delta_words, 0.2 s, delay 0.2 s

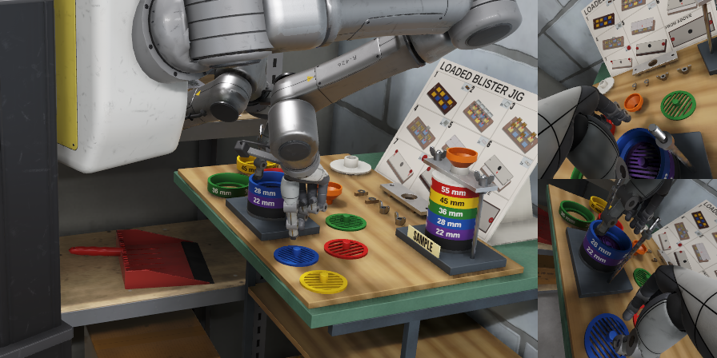R 84 614 1439, 0 100 1, 36 0 93, 12, tips 15 31 134, 16 71 136, 7 47 80, -11 43 71. L 51 560 1596, 0 100 0, -61 0 -79, 94, tips 10 4 134, 26 -104 137, 7 -109 135, -11 -107 131. Base. Camera 685, 2 34 94, 100 -6 0

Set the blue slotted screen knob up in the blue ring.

R right 1 tipaway 0 close 1t500500500i500500500m500500500r500500499 L right 42 up 36 away 35 cw 16 open 10t499506499i500493498m499497500r500495500 B500500500
